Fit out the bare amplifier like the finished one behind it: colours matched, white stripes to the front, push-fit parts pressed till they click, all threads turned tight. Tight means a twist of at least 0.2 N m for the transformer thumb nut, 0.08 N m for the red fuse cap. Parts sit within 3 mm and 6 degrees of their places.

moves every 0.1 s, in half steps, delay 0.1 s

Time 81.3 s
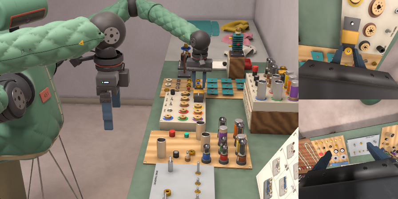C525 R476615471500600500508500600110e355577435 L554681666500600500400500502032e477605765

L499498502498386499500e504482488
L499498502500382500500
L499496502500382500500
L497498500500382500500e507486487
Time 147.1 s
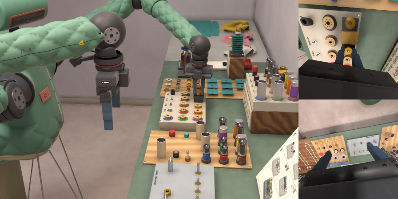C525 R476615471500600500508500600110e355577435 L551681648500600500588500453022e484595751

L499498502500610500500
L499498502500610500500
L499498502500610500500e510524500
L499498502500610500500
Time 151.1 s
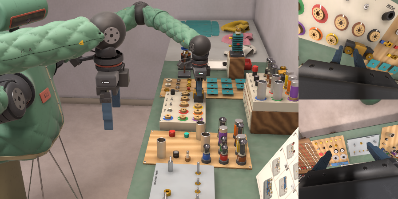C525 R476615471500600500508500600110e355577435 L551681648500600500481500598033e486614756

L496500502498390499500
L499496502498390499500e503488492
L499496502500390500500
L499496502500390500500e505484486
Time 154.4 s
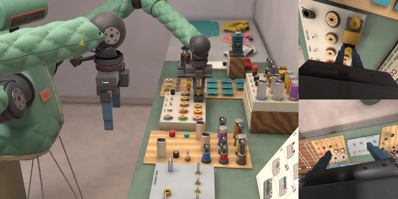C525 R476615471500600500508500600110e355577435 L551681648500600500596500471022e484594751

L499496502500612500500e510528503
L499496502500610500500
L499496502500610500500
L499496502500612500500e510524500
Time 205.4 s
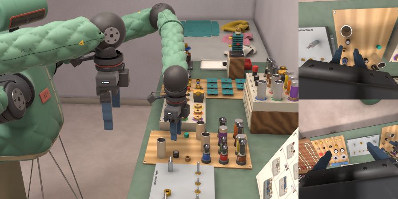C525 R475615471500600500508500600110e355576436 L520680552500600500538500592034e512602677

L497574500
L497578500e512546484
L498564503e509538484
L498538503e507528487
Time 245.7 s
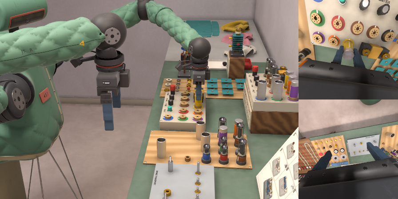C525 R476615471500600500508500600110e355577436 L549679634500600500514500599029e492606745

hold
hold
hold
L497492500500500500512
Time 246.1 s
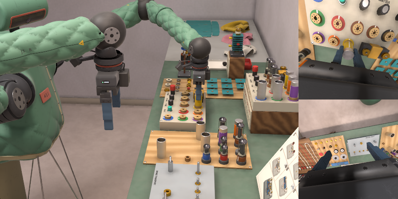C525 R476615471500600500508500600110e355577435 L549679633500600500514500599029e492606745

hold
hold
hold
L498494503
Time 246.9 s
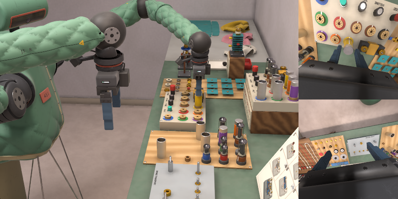C525 R476615471500600500508500600110e355577435 L550669632500600500515500599041e491601744

L531446446500520500500
L548464423500528500500
L556480408500532500500e554502394
L558494409500532500500e551506391
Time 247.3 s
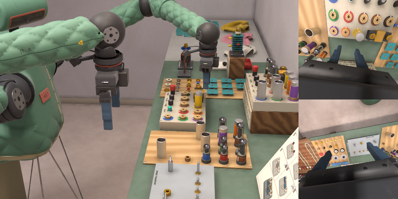C525 R476615471500600500508500600110e355577436 L559661618500600500532500595041e498599729

L556498408500534500500e549512387
L555502409498534499500
L555508409498534499500
L556516412500532497500
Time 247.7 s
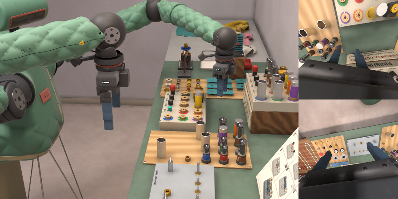C525 R475615471500600500508500600110e355576436 L571662599499600500553501585041e507602708

L552524414500530497500
L546530425500526497500
L531534451500518500500e518530424
L515532479498510499500
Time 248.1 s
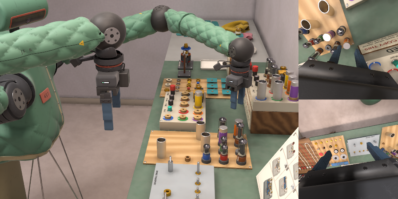C525 R476615471500600500508500600110e355576436 L581668583499600500568500573041e512607690

L502520497
L499512502
hold
hold
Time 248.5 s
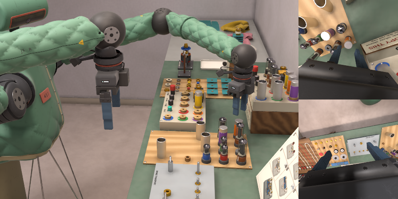C525 R475615471500600500508500600110e355576436 L582672583500600499569500572041e513609690

L497498500
hold
hold
hold
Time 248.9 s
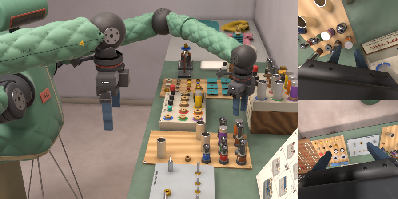C525 R475615471500600500508500600110e355576436 L582672582500600499569500572041e513609690

L498496503
hold
L498496503
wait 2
L498520503
L498542503
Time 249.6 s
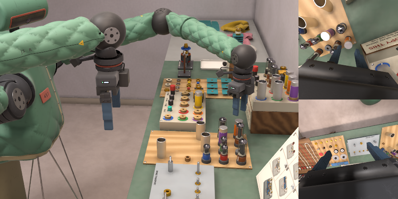C525 R475615471500600500508500600110e355576436 L582672583500600499569500572041e513610690

L498562503
L499562502
L499552502
L499528502
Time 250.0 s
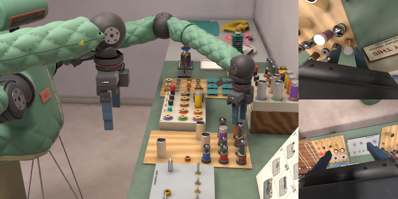C525 R476615471500600500508500600110e355576436 L581685583500600499569500572041e514616690

L498510503
hold
hold
hold
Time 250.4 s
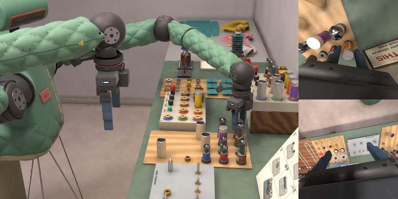C525 R475615471500600500508500600110e355576436 L582687583500600499569500572041e514617690

hold
hold
L497496500
hold
hold
L499498502
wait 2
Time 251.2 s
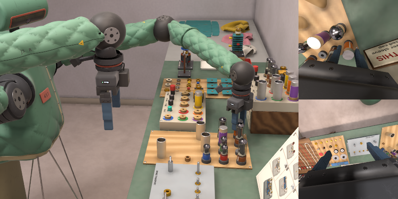C525 R475615471500600500508500600110e355576436 L582687583500600499569500572041e514617690

L499496502500500500460
hold
hold
hold
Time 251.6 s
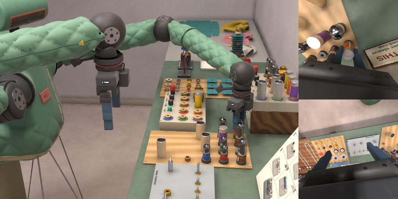C525 R476615471500600500508500600110e355576436 L582687583500600500569500572029e514617690

L496480502
L496450502
L494418505500498500500e494464488
L488398513500494500500e491452496
L475394529500486500500
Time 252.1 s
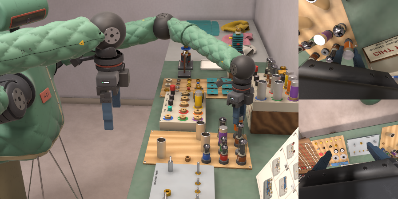C525 R476615471500600500508500600110e355576436 L581677583500600500569500573029e513609691

L458412549500476500500
L445438564500468500500
L438464573500462500500
L435488574502460501500e476482571
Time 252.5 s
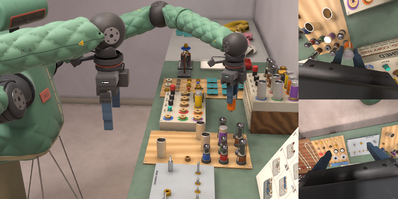C525 R475615471500600500508500600110e355576436 L572661593501600500554500584029e507601706

L435506574500460503500e475488573
L433514573499460502500
L433520573499462502500
L436528572500462500500
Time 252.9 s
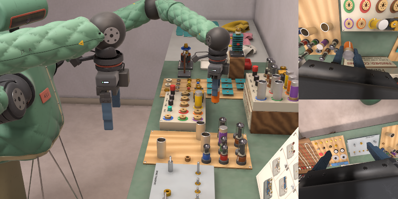C525 R475615471500600500508500600110e355577436 L559662607500600499529500596029e501598723

L437540571502464501500
L452546554502472501500e485514546
L472542532500484500500e495516521
L489532512500494500500e504514501
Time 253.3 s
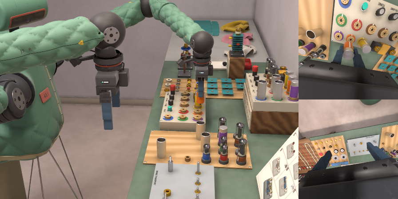C525 R475615471500600500508500600110e355576435 L548671619500600500506500600029e496600734

L496520502
L497508500
hold
hold
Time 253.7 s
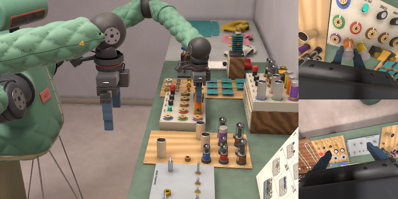C525 R476615471500600500508500600110e355577435 L547675620500600500505500600029e497601735

hold
hold
L499498502
L500502503
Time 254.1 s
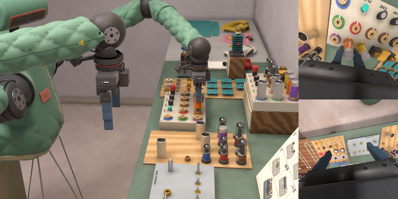C525 R476615471500600500508500600110e355577435 L547675620500600500505500600029e497601735

L500502503
L499502502
L497504500
L496508502
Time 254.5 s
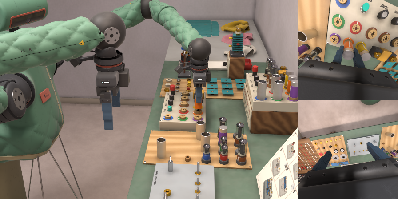C525 R475615471500600500508500600110e355577435 L548676620500600500505500600029e497602734

L498512503
L499514502
L499512502
hold
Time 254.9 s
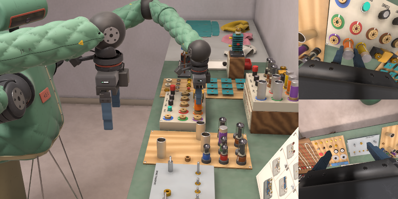C525 R475615471500600500508500600110e355576435 L548678620500600500505499600029e497603734

hold
L499520502
L499528502
L499534502
L499538502
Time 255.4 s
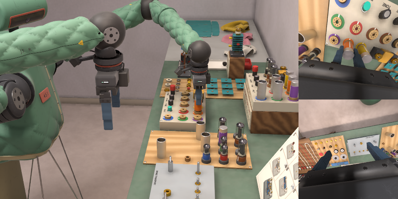C525 R475615471500600500508500600110e355576435 L548678620501600501505499600029e498603734

L499536502
hold
hold
L497518500
L497504500
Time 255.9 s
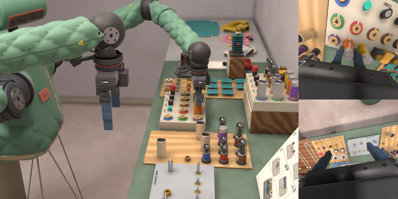C525 R475615471500600500508500600110e356576436 L548679620501600500505500600029e498604734

L497498500
L497492500e503496492
Le503496492
hold
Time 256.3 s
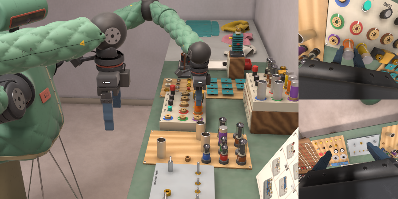C525 R476615471500600500508500600110e355577436 L548679620500600500505500600029e497603734

hold
hold
L497492500499500502512
hold
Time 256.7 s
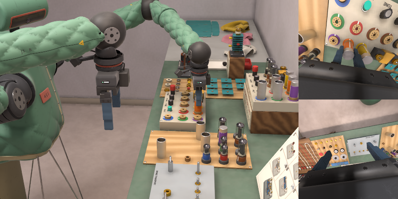C525 R476615471500600500508500600110e355577435 L548679620500600500505500600029e497603734

hold
hold
L499494502500500500500
L500468503
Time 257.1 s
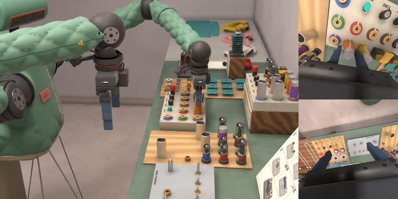C525 R475615471500600500508500600110e355577435 L547678620500600500505500600041e497603734

L500438500
L503426485e502470477
L508434464500498500500
L521460434500496500500
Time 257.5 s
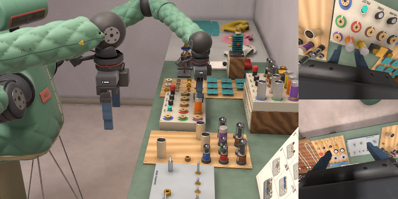C525 R475615471500600500508500600110e355576435 L549665616500600500505500600041e497597731

L531484409500494500500
L538498392500492500500e544502384
L536502391498492499500e539502380
L535504392498494499500e536510381
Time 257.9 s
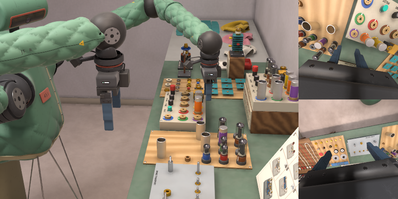C525 R476615471500600500508500600110e355576436 L556664596499600500500500600041e504596711

L533508396498494499500e533518381
L533518398500494497500
L528528409500494497500
L520536438
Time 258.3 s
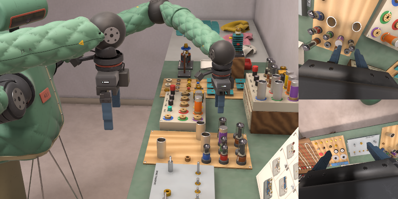C525 R475615471500600500508500600110e355576436 L563668574500600500496500600041e510599689

L511534468
L505524493
L499512502
L498504503
